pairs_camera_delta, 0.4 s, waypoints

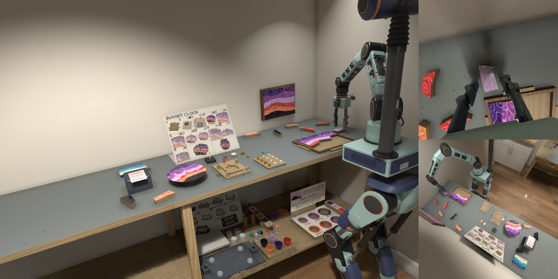R 863 -98 1825, 10 94 32, 46 25 -86, 57. Base. Camera 648, -11 -94 -33

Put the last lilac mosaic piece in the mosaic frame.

position x=+2 y=+14 z=+4 rotation rx=-0.4 ry=+0.5 rz=+0.2 | base forward=+0 left=+0 turn_left=+0.0
